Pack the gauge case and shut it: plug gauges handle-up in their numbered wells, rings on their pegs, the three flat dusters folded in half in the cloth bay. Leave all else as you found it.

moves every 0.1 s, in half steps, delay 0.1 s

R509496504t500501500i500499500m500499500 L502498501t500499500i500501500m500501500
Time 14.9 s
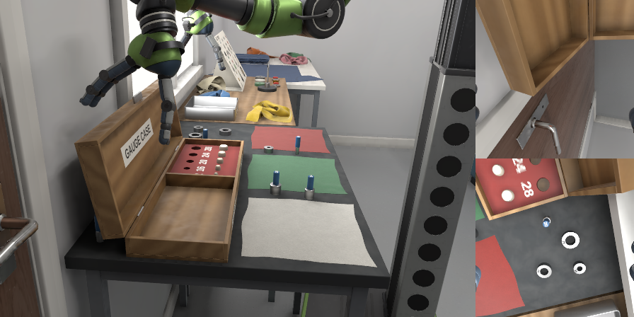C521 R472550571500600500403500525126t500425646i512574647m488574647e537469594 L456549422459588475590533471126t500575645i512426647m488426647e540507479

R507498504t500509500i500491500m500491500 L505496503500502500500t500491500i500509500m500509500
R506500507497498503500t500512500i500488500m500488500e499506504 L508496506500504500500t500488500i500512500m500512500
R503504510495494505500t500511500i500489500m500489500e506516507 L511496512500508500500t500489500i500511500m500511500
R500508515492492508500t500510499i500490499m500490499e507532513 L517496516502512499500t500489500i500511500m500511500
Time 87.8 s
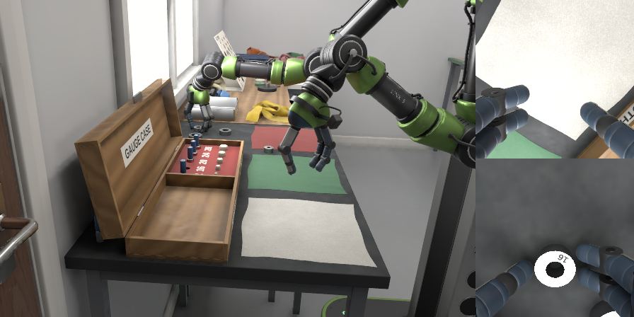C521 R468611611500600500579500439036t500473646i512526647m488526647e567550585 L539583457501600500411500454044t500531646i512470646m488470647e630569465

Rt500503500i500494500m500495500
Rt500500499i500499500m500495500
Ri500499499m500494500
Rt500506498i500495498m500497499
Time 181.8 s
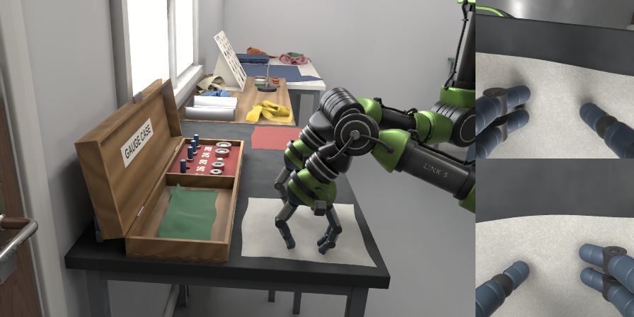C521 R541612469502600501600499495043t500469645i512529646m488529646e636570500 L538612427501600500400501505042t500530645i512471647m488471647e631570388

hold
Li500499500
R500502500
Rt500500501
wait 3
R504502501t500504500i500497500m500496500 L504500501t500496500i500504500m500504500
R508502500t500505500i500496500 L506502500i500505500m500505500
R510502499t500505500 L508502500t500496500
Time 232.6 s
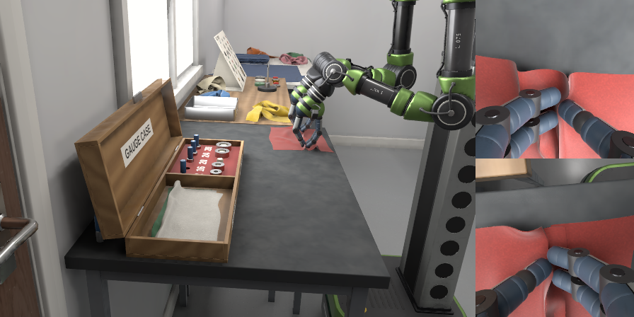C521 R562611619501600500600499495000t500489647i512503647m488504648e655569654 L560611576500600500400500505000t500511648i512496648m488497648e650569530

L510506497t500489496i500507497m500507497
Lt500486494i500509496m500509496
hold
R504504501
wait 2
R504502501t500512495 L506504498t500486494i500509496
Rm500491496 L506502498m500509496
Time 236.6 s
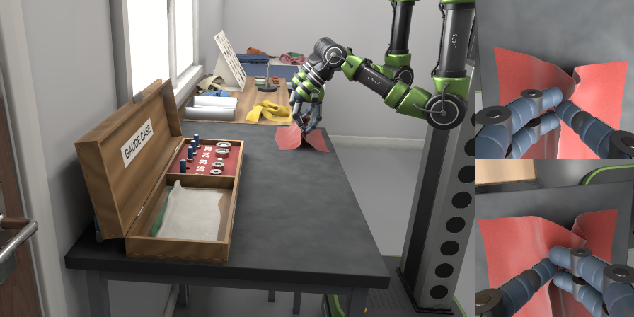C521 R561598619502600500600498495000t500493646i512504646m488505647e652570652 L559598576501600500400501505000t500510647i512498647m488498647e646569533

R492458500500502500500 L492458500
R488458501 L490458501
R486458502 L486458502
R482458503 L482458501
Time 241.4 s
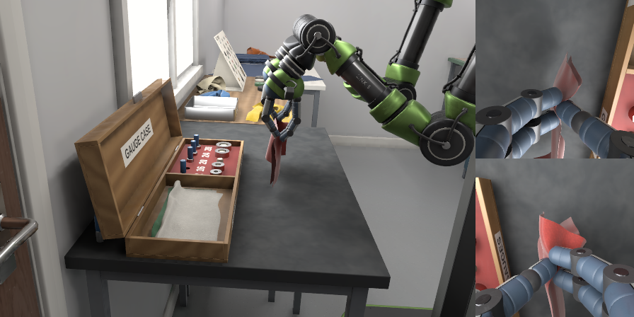C521 R530577531502600500600498495000t500493646i512504646m488505647e617567557 L529577488501600500400501504000t500510647i512498647m488498647e613567463

B499569501
B499565501
B499561501
B500557501
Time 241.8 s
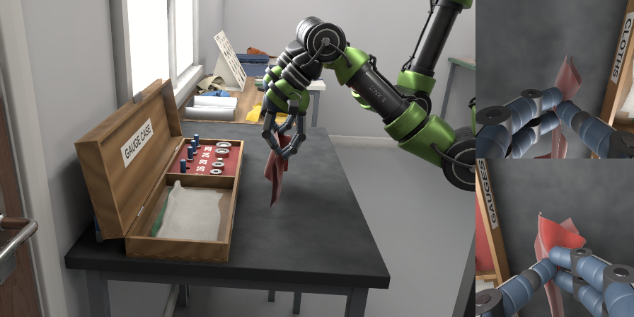C521 R529577502502600500600498495000t500493646i512504646m488505647e616567528 L528577459501600500400501504000t500510647i512498647m488498647e612567433

B500553501
B500547501
B500541501
B500535501
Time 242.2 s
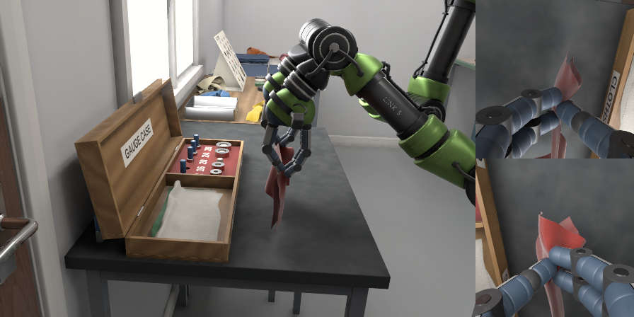C521 R528577480502600500600498496000t500493646i512504646m488505647e614567505 L527578437501600500400501504000t500510647i512498647m488498647e611567411

B500528500
B500521500
B500514500
hold
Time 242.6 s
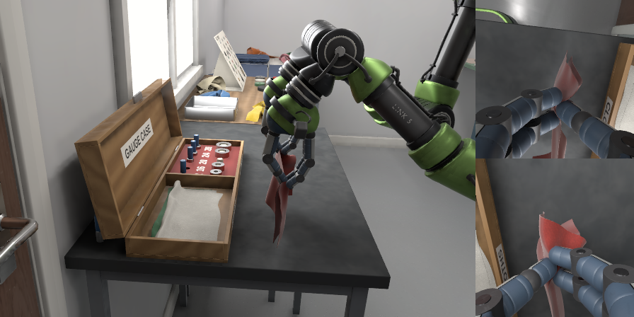C521 R528577469502600500600498496000t500493646i512504646m488505647e614567493 L527577426501600500400501504000t500510647i512498647m488498647e611567398

hold
hold
hold
hold
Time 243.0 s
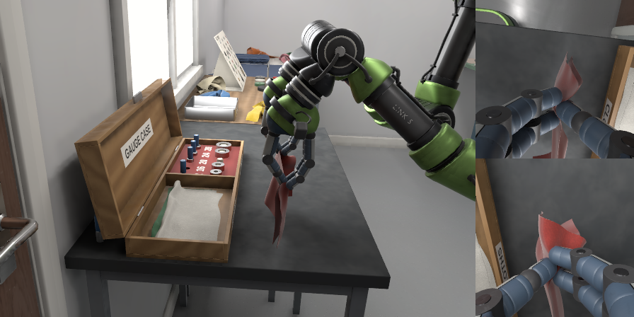C521 R528577469502600500600498496000t500493646i512504646m488505647e614567491 L527577426501600500400501504000t500510647i512498647m488498647e611567397

hold
hold
hold
hold
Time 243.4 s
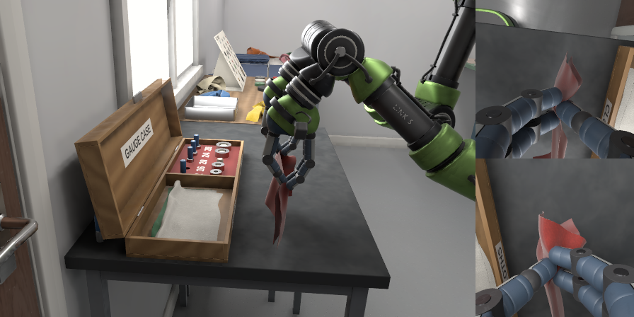C521 R528577468502600500600498496000t500493646i512504646m488505647e614567491 L527577426501600500400501504000t500510647i512498647m488498647e611567397

hold
hold
hold
R498502501 L498502501
R495508503 L493506504
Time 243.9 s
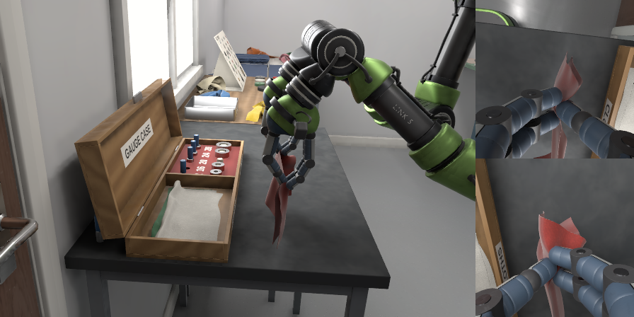C521 R528577469502600500600498496000t500493646i512504646m488505647e614567491 L527577426501600500400501504000t500510647i512498647m488498647e611567397

R487512507 L487512507
R484518510 L482516509500502500500
R476520512501502502500 L476522512
R473524513 L470522512
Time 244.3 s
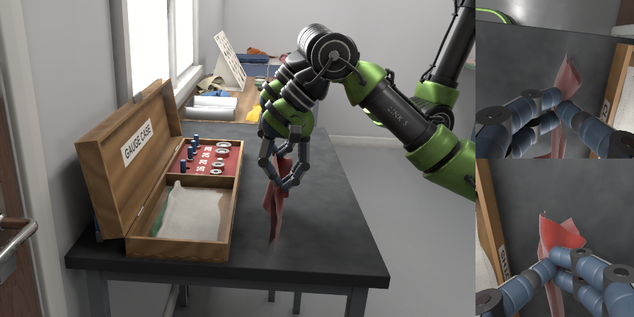C521 R525580470502600500600498496000t500493646i512504646m488505647e613567491 L524580427501600500400501504000t500510647i512498647m488498647e609567397

R468524512 L468524512
R464520512 L464520512501502502500
R459516511 L461516510
R457510509 L456510507
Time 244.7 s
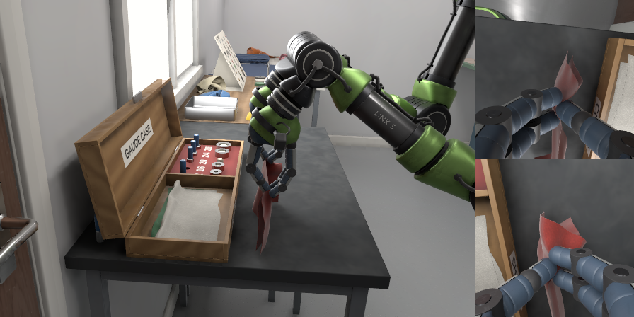C521 R520584471502600500600498495000t500493646i512504646m488505647e611567491 L519584429501600500400501505000t500510647i512498647m488498647e607566398

R456506505 L456508505
R455504503 L455504503
R455502503 L455502503
R455502503 L455502501
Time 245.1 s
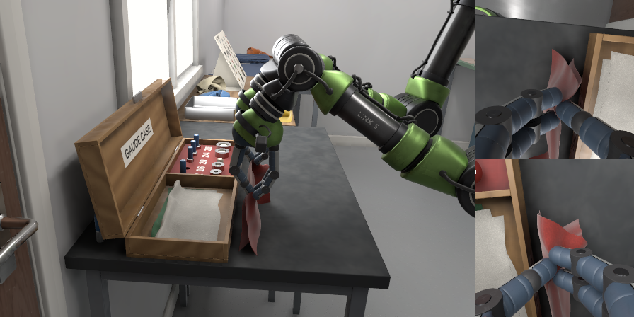C521 R512585472502600500600498495000t500493646i512504646m488505647e606565491 L511585430501600500400501505000t500510647i512498647m488498647e602565400

R455502503 L453502502
R455504503 L455504501
R455506503 L455506503
R455506503 L455508503
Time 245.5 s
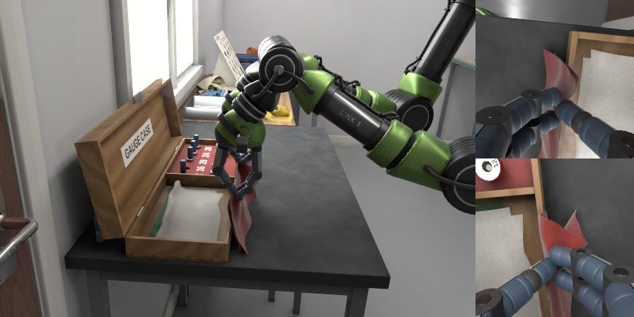C521 R505586473502600500600498495000t500493646i512504646m488505647e600563490 L503586430501600500400501505000t500510647i512498647m488498647e596562401

R457510503 L457510503
R459512502 L459512502
R462514504 L461514502
R462516504 L461516502
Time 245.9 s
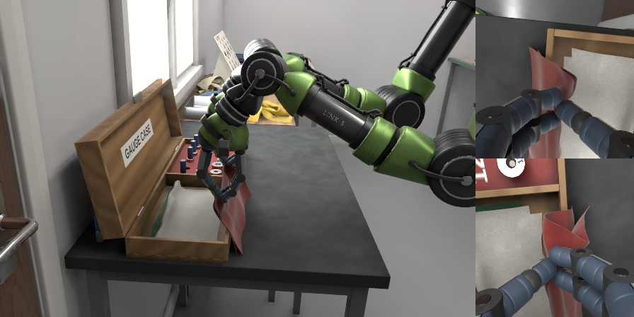C521 R497588473502600500600498495000t500493646i512504646m488505647e595560489 L496588431501600500400501505000t500510647i512498647m488498647e591560403

R462516504 L461516502
R463518501 L461518502
R463518501 L461518502
R463520501 L463518501
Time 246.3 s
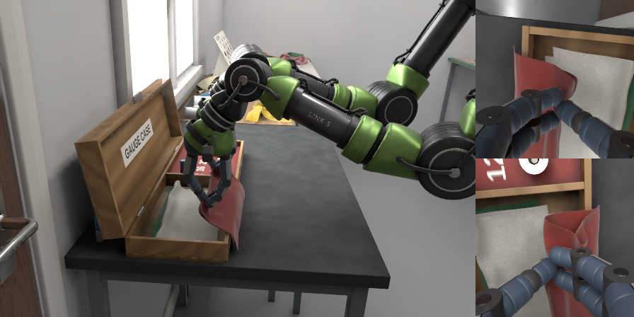C521 R491591473502600500600498495000t500493646i512504646m488505647e590558489 L489591431501600500400501505000t500510647i512498647m488498647e586557403

R464518503 L466518503
R468518502 L468518502
R470516504 L469518502
R472518503 L471518501
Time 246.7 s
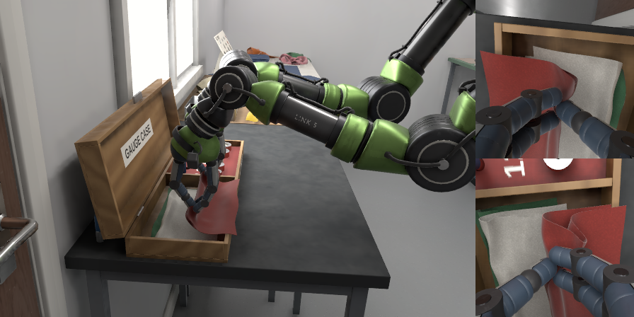C521 R485594474502600500600498495000t500493646i512504646m488505647e586555489 L483594431501600500400501505000t500510647i512498647m488498647e582555404

R474518503 L473518501
R474520503 L473518501
R476522502 L475520500
R476520502 L475520500
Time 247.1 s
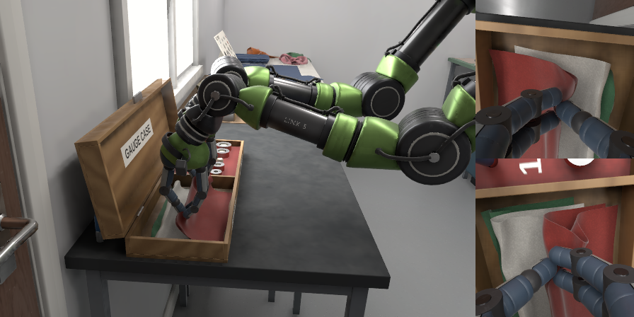C521 R480597474502600500600498495000t500493646i512504646m488505647e582553489 L478597432501600500400501505000t500510647i512498647m488498647e578552405

R476520502 L478520502
R478518502 L478520502
R480516501 L480516501
R484514500 L482516501
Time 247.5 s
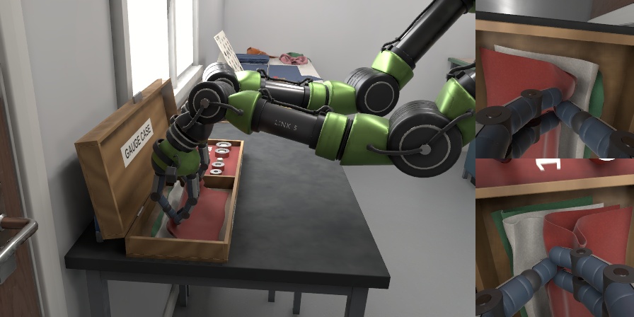C521 R476601474502600500600498495000t500493646i512504646m488505647e578550488 L474601432501600500400501505000t500510647i512498647m488498647e575550406

R484514500 L484514500
R484514502 L484514500
R484514502 L485514500
R486514502 L486512502
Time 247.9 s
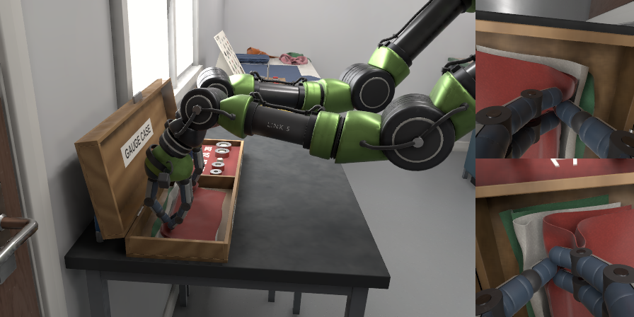C521 R473604474502600500600498495000t500493646i512504646m488505647e575548488 L471604432501600500400501505000t500510647i512498647m488498647e572547406

R488510501 L488510501
R492508500 L490510501
R496504501
R498500501
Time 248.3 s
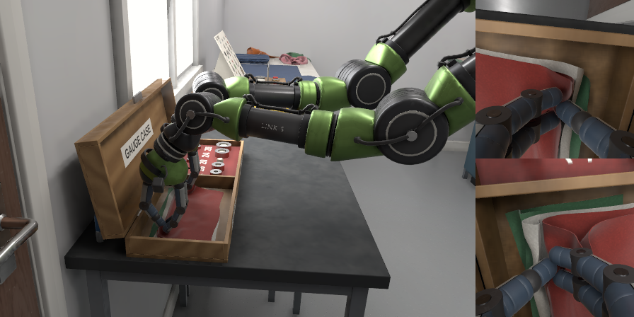C521 R470606474501600500600499495000t500493646i512504646m488505647e573545488 L469606432501600500400501505000t500510647i512498647m488498647e569545407

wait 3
Rt500509496i500496498m500493497 L502498499t500489495i500506497m500506497
R500498500t500500498i500504500m500502499 Lt500497497i500497498m500497498
R500496500t500490499i500512500m500511499 L500496500t500507498i500487499m500487499
R498496501t500487499i500514500m500514499 Lt500511499i500484499m500484499
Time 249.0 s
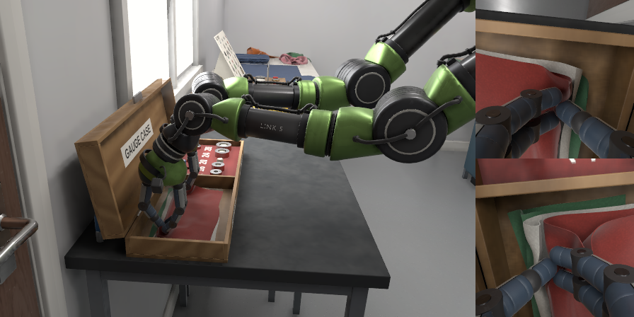C521 R470606474501600500600499495000t500493646i512505646m488505647e573545488 L468606432501600500400501505000t500509646i512497647m488497647e569544407

Rt500488500 L498496501t500511500i500485500m500485500
R500494500 L500494500i500492501m500492501
R502490499 L500488500
R502484499 L502482499
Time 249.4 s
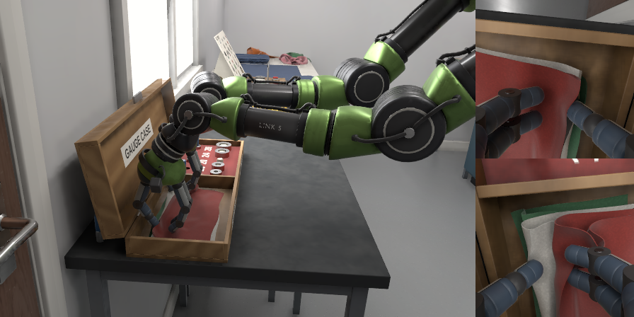C521 R469606475501600500600499495020t500481645i512518646m488518646e572544488 L468606432501600500400501505021t500520645i512482646m488482646e568544407

R502476499 L502472499
R502470499 L504466499
R504464499 L506460498
R504462499 L512458497
